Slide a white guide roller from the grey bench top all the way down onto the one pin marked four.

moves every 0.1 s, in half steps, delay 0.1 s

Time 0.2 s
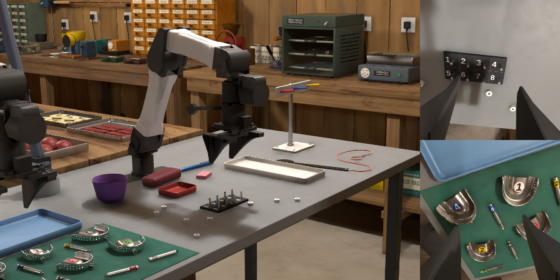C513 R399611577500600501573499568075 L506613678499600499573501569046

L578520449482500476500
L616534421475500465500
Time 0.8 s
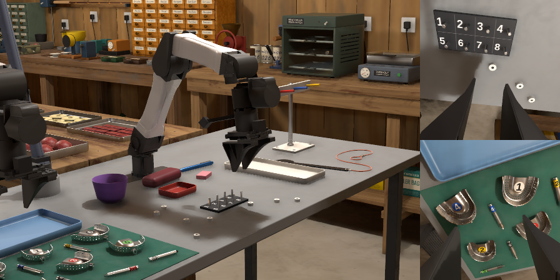C513 R399611577500600501573499568075 L521620666513598488572499569034

L544602480501500496500
L513584506509500505500
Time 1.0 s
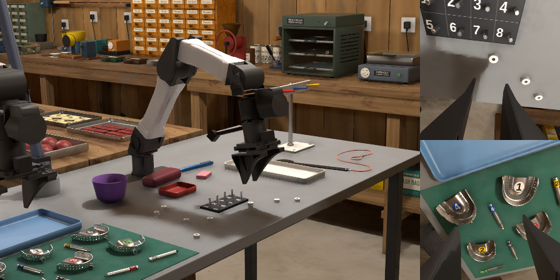C513 R399611577500600501573499568075 L525626663515598486572499569034

L495564521511500509500
hold
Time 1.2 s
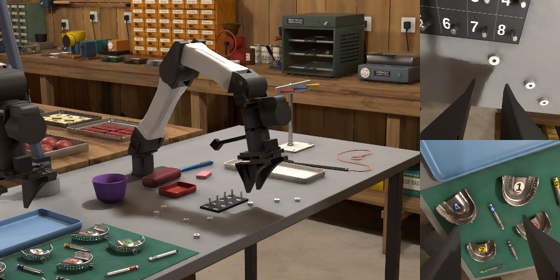C513 R399611577500600501573499568075 L525630663514598487572499569034

hold
hold
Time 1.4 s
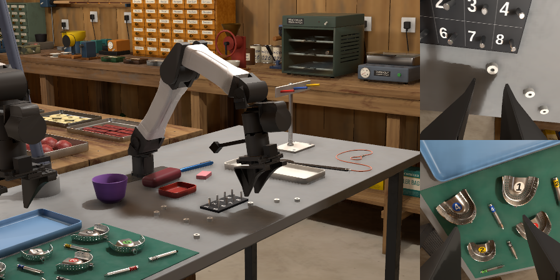C513 R399611577500600501573499568075 L525632664513599489572499569034

L501522510
L506520501498500500500
L511520490492498499500
L509528491490498497500
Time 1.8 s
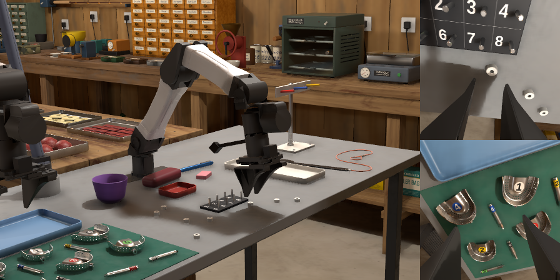C513 R399611577500600501573499568075 L525632664513599488572499569034

L505536495492498499500
L496538503496498501500
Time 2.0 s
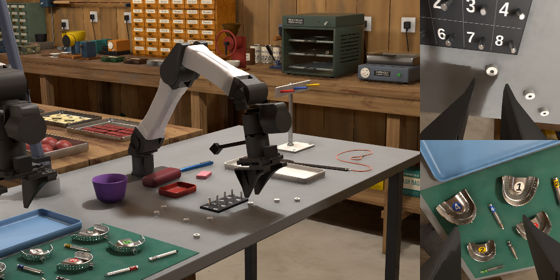C513 R399611577500600501573499568075 L525633664513598487572499569034

L491532507501498504500
L493522507
